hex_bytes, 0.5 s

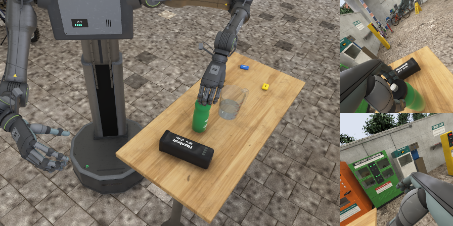R -291 747 573, 87 48 11, 21 -15 -96, 111, tips 18 -8 148, 25 119 150, 5 121 149, -15 121 145, -33 120 124. L 206 834 941, 0 100 0, 38 0 93, 53, tips 18 -22 148, 26 -94 149, 5 -92 149, -15 -85 145, -33 -87 130. Camera 1042, 5 71 70, 100 -6 0

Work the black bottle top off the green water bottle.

8007FB7FF8008008002E780384B8087FF7CB8018017DA8008017D88008067F280B7674F0497A1E607746AB0800800800800800800800800800800800800800800800
